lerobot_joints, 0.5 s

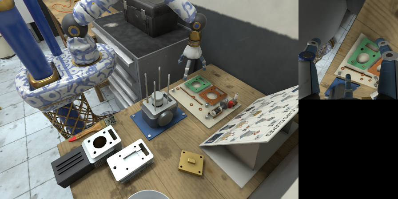R joints 22 54 -25 79 25 53 37, 500 -338 70, -1 0 -100, 0 -100 0, 142, tips 0 -81 147, 70 40 147, -70 40 147. Torso joints 577. Base. Camera -74 -826 622, 36 58 -73, 82 -56 -4
{"j1.pos": 22.0, "j2.pos": 53.8, "j3.pos": -25.2, "j4.pos": 78.7, "j5.pos": 25.0, "j6.pos": 53.3, "j7.pos": 36.8, "grip.pos": 100, "thumb_x.pos": 0.0, "thumb_y.pos": -81.3, "thumb_z.pos": 146.8, "index_x.pos": 70.2, "index_y.pos": 40.4, "index_z.pos": 146.6, "middle_x.pos": -70.2, "middle_y.pos": 40.1, "middle_z.pos": 146.6, "t1.pos": 577.1, "forward.pos": 0.0, "left.pos": 0.0, "turn_left.pos": 0.0}

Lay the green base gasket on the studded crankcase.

{"j1.pos": 23.1, "j2.pos": 58.1, "j3.pos": -23.2, "j4.pos": 79.3, "j5.pos": 26.7, "j6.pos": 47.9, "j7.pos": 35.6, "grip.pos": 100, "thumb_x.pos": 0.0, "thumb_y.pos": -81.2, "thumb_z.pos": 146.8, "index_x.pos": 70.3, "index_y.pos": 41.0, "index_z.pos": 147.1, "middle_x.pos": -70.3, "middle_y.pos": 40.0, "middle_z.pos": 146.5, "t1.pos": 577.1, "forward.pos": 0.0, "left.pos": 0.0, "turn_left.pos": 0.0}
